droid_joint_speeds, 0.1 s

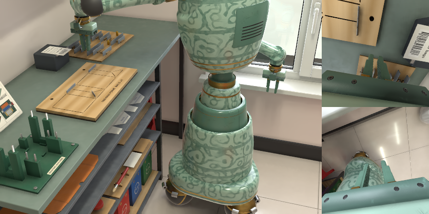R joints 34 -10 142 92 148 79 80, 3 -377 549, 1 1 -100, -87 -50 -1, 30. L joints 78 82 -86 104 110 -90 -9, 406 468 883, -1 0 -100, 85 53 -1, 12. Torso joints 311. Base. Camera -1242 1246 1652, 69 -50 -52, -59 -80 -2

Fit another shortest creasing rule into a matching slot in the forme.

[0.01, 0.00, 0.00, 0.01, 0.00, 0.00, 0.00, 0.73, 0.05, -0.71, 0.10, -0.78, 0.14, -0.19, -0.08, 0.89, -0.001, 0.000, 0.000, 0.00]
